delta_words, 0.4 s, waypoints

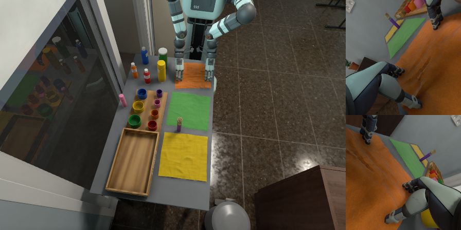R 63 971 869, -1 100 -2, 0 -2 -100, 78, tips 13 -6 104, 18 84 106, 3 86 105, -10 85 103. L 234 971 868, -1 100 -2, 7 2 100, 77, tips 13 6 104, 17 -82 106, 3 -84 105, -11 -85 102. Base. Camera 971, 1 87 50, 100 -1 0

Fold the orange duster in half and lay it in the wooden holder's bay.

R left 1 down 4 away 1 tipaway 0 close 44t501532500i500486502m500491501r500496500 L right 1 down 3 away 1 tipaway 0 close 34t501473501i500508502m500507500r500505500 B500500500
